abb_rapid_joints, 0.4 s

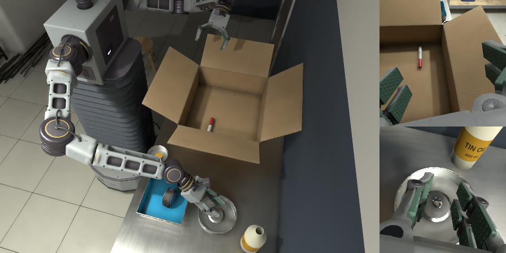R joints 87 71 -107 82 -129 27 52, 743 -572 976, 76 -16 -63, -20 -98 1, 39. L joints 62 38 -39 95 -69 88 -25, 564 70 1223, -14 -79 -59, -95 -5 30, 112. Torso joints 401. Camera 734 -957 1997, -15 58 -80, 97 25 1
T_ROB_R: MoveAbsJ [86.9,70.5,-106.6,82.0,-129.5,27.5,52.1], vmax, fine, tool0;
T_ROB_R: g_MoveTo 39.5;
T_ROB_L: MoveAbsJ [61.9,37.7,-39.1,95.0,-68.9,88.1,-25.4], vmax, fine, tool0;
T_ROB_L: g_MoveTo 112.0;
Set_torso [401.4];

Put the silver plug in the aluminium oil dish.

T_ROB_R: MoveAbsJ [90.9,78.7,-103.7,93.3,-127.8,34.7,48.7], vmax, fine, tool0;
T_ROB_R: g_MoveTo 82.7;
T_ROB_L: MoveAbsJ [61.9,37.7,-39.1,94.9,-69.0,88.1,-25.5], vmax, fine, tool0;
